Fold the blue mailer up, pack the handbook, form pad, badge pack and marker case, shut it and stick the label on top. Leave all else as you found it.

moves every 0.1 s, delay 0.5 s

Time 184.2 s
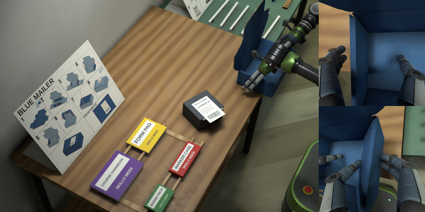C550 R630854624435576496530530591040t500469645i512526646m488526646e741796596 L601857581462592508557517581119t500569645i512433646m488433647e677795507

R499500503500500501500t500510498i500495499m500494499
Rt500510498i500494499m500494499
Rt500510498i500493499m500493499
Rt500512497i500493499m500492498
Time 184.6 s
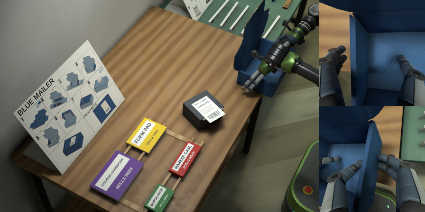C550 R629855626430572497527530592028t500474644i512520645m488520645e740796596 L601857581462592508557517581119t500569645i512433646m488433647e677795507

R500500501t500513496i500492498m500491497 L500500501500500500500
Rt500515495i500491497m500490497
Rt500515495i500490497
Rt500516494i500489496m500489496
Ri500488496m500488496
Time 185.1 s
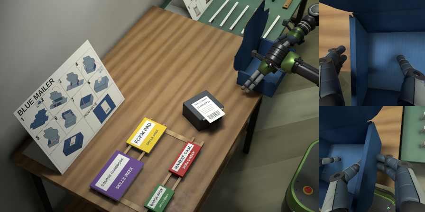C550 R629855626430571497526530592020t500478644i512516645m488516645e739796597 L601857581462592508557517581119t500569646i512433646m488433647e677795507

Rt500517494m500487496 L501501499498500501500t500499500
R500500501499498502500 L501505498495499503500
R499500503499497504500t500519493i500487495m500486495 L501509497492499503500
R498499504498496506500t500519492i500486494m500485494 L502510497493499503500t500498500
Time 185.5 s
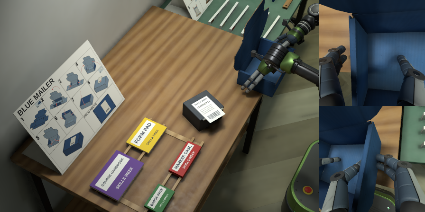C550 R628855627430571497526530592019t500479644i512516645m488516645e739796597 L600857582462592509557516581120t500570645i512433646m488433647e677796507

R497499505498496506500t500516494i500489496m500488495 L501511497494499502500t500497501
R497500505497497504500t500517493i500488495m500487495 Lt500496501
R496501504498497503500t500520492i500486495m500486495 L501511496t500495502
R497502503t500524490i500484494m500484494
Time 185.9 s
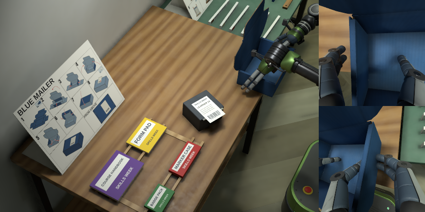C550 R628855627429570496525531592019t500479644i512516645m488516646e739796597 L600857581461592506556519581121t500571645i512433646m488433647e677795507

R498503502499499501500t500525489 Lt500494502
R498504501 Lt500493503
R498505501
Lt500492503
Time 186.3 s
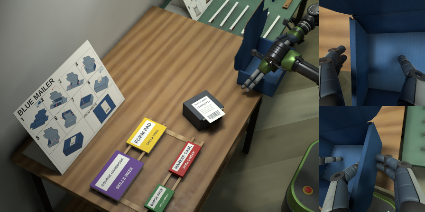C550 R628856628426567492520534592019t500478644i512515645m488515645e737796598 L600857581460592505556519581122t500571644i512433646m488433647e677795507

hold
R498505501 Lt500491503
hold
Lt500490503
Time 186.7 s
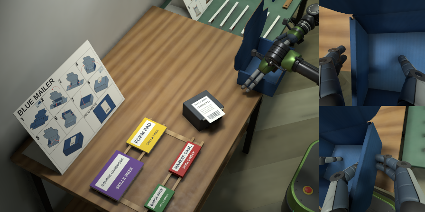C550 R628856628425566491519534592019t500478645i512514645m488515644e736795599 L600857581460592505555519581121t500571644i512433646m488433647e677795507

hold
Lt500490504
Lt500489504
hold
R499502500
R500501499 Lt500489503
R501500499 Lt500488503
R501499499
hold
R500499499 Lt500488503
hold
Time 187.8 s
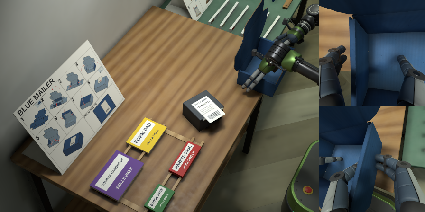C550 R628856628425566491519534592019t500478645i512514645m488515645e736796599 L601857582460592506555519581120t500570645i512433646m488433647e677795507

hold
Rt500522490i500487495m500488496
Rt500518493i500490497m500491498 Lt500488504
Lt500487504
Rt500520492i500488496m500489497
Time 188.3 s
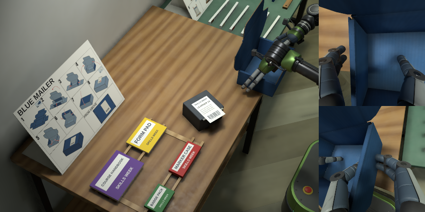C550 R628856628425566491520534592019t500478645i512515645m488515645e737796599 L601857582461592506556519581120t500569645i512433646m488433647e677795507

Rt500522490i500486494m500486495
Rt500525488i500484493m500484494
R500500499501500499500t500517493i500489496m500489496
R501501497504504494500t500504499i500498500m500498500
R501502496507507489500t500499500i500501500m500501500
R501502495509510486500t500498500i500502500m500502500 Lt500486503
R501503495510511484500
R500502495511511484500m500501500
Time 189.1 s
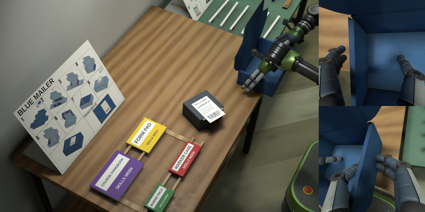C550 R628855628426566491520535592019t500479644i512515645m488515645e737796599 L601857582461592506556519581119t500569645i512433646m488433647e677795507

R499502496512512484500
R499501496512512484500
R499502496512512484500
R499502496511512484500t500502500
